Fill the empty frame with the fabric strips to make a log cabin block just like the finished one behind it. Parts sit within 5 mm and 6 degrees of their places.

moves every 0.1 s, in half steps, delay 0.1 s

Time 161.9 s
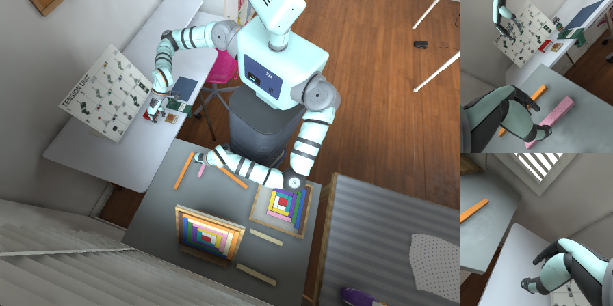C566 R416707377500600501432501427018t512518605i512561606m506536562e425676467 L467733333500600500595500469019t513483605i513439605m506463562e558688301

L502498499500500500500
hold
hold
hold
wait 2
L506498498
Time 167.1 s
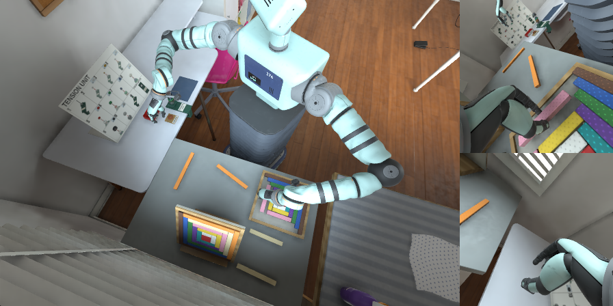C566 R416707377500600501432501427018t512518605i512561606m506536562e425676467 L538731292511599496594488469006t514474604i513449606m506462553e621658300

L502514506497494503500t499501500i500499500
L502506506497498499500t500501500i500498500
L498498507495500483500t500502500i500498500
L497494503490500468500t500503500i500497500
L506492498490500476500t500507500i500492500m500501504
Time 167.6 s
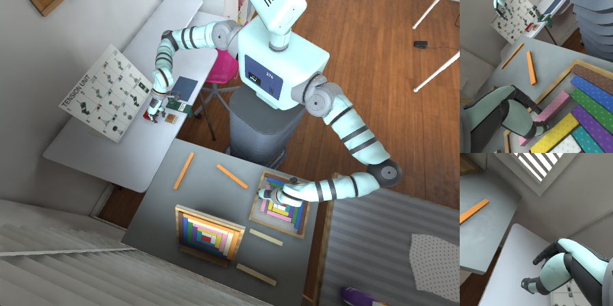C566 R416707377500600501432501427018t512518605i512561606m506536562e425676467 L539734294519598493594480474010t513477605i513446606m506462553e617660298

L520490496t500505500m500502506
L529490497m500502506
L529492497m499500505
L518494499m499499504
L506494500
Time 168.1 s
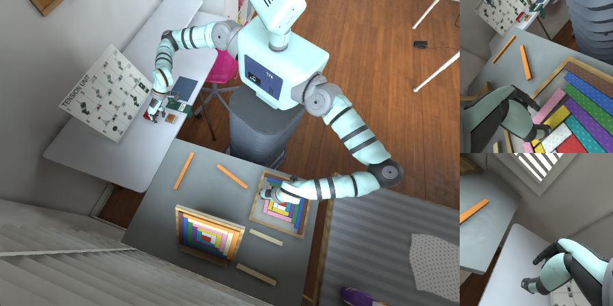C566 R416707377500600501432501427018t512518605i512561606m506536562e425676467 L544733292526596489593472475018t513482604i513438606m505464560e620656299

L496488501
L492480502500498500500i499501499
L495466497500492500500
L498454488501484502500
L498454473502470506500
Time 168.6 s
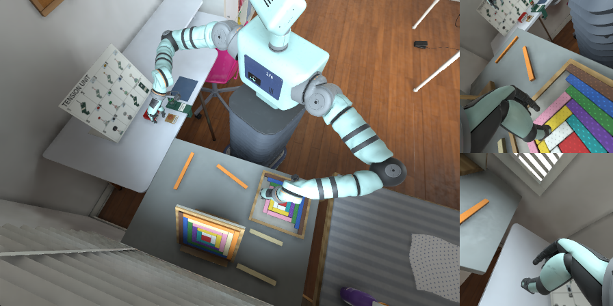C566 R416707377500600501432501427018t512518605i512561606m506536562e425676467 L543727291526596491594472479018t513482604i513439605m505463562e620652299

L496460459503458510500
L496470453501450510500
L497480449499446511500
L497488449499446511500
L497494451497446511500
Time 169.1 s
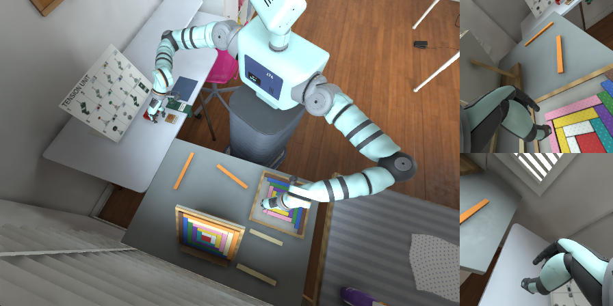C566 R416707377500600501432501427018t512518605i512561606m506536562e425676467 L542720280519598502596481520018t513482604i513439605m505463562e622647300

L497500451495446512500
L497502451495444510500
L495506451495444510500
L495512451492446509500
L496518453492446507500
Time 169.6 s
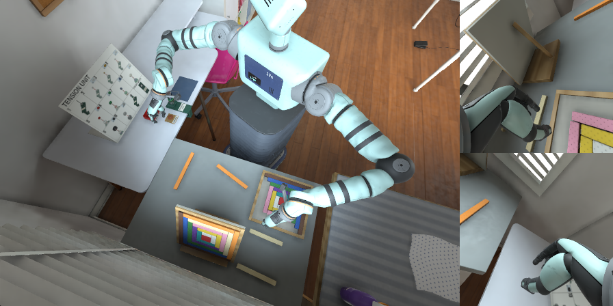C566 R416707377500600501432501427018t512518605i512561606m506536562e425676467 L540721266507600506574491566018t513482604i513439605m505463562e621651299

L496522453490446507500
L496528459492452507500
L498534467493460504500
L499534477494474502500
L499530490494486502500
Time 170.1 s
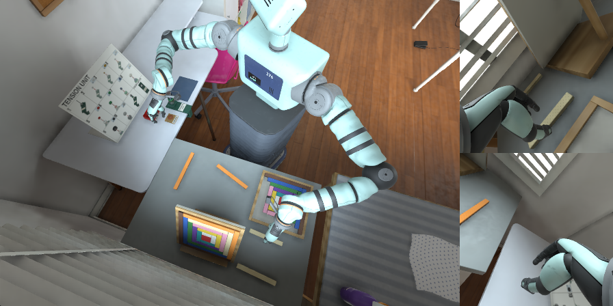C566 R416707377500600501432501427018t512518605i512561606m506536562e425676467 L539729254500600501539499592018t513482604i513439605m505463562e616663297

L499518498
hold
L501500502499500498500
hold
hold
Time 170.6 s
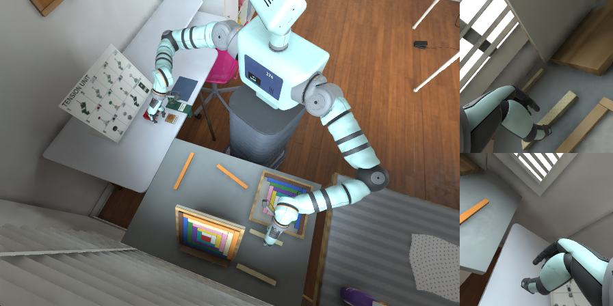C566 R416707377500600501432501427018t512518605i512561606m506536562e425676467 L538733253500600500536500593018t513482604i513439605m505463562e615666297

hold
L503510501t500495500i500504500
L503520501501502502500
L501516502t500495500
L501506502500500500500t500496500i500504500
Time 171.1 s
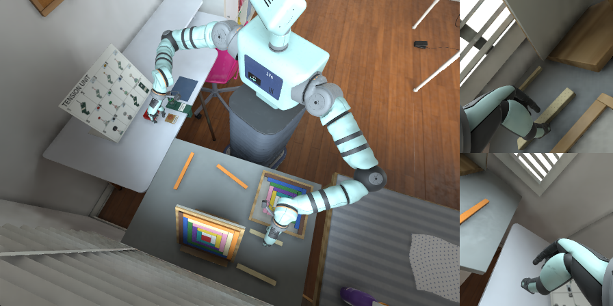C566 R416707377500600501432501427018t512518605i512561606m506536562e425676467 L538737253499600500537500593012t513478605i513442605m505463562e614668298

Lt500496500
L501498502t500496500i500504500
L501496502t500496500i500504500
L503492501t499496500i500504500
L504474505t500498499i500502499
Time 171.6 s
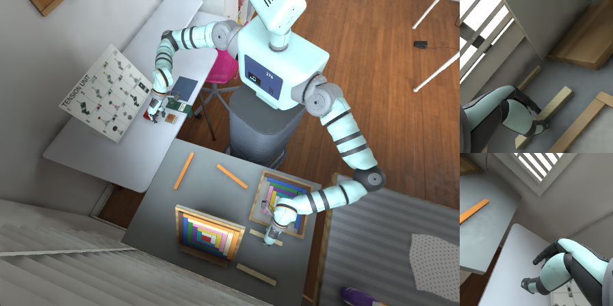C566 R416707377500600501432501427018t512518605i512561606m506536562e425676467 L538737253500600500536500593006t513473605i513446605m505463562e614668298

L510456514500498500500t501494498i501505498m500500499
L525448534500496500500t501490496i501509497m500500497
L539450551500494500500
L543476558502494499500i501509497m500500497
L539504553502494499500m500500497
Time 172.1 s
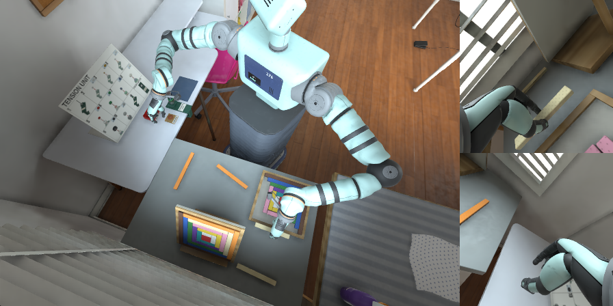C566 R416707377500600501432501427018t512518605i512561606m506536562e425676467 L546726262500600500533500594004t513472604i513446605m505463559e622657301

L528522535
L514524517m500500497
L504516507
L501506504
Lm500500498
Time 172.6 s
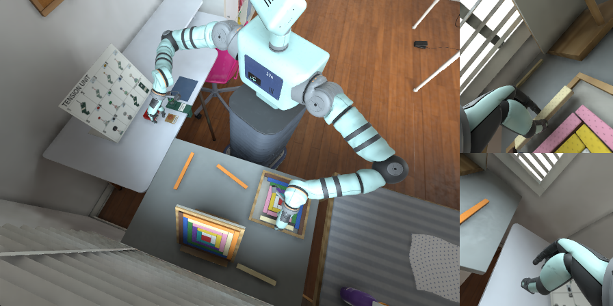C566 R416707377500600501432501427018t512518605i512561606m506536562e425676467 L549732267500600501531499595005t513472604i513447604m505463555e624657302

hold
hold
hold
L504504501496500501500t500495499i501505499
L508510504494500502500t500501500i500501500
L509510503i500499500
